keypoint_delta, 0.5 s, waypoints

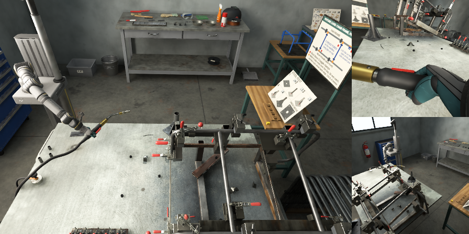R -544 1142 1112, 34 82 45, 71 9 -70, 0, tips 10 36 100, 18 40 100, 3 45 102. Base. Camera 1198, 2 66 76, 100 -3 0

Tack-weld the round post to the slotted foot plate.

R504500507498500500499500500t506516493i499494498m500497499 B406599498
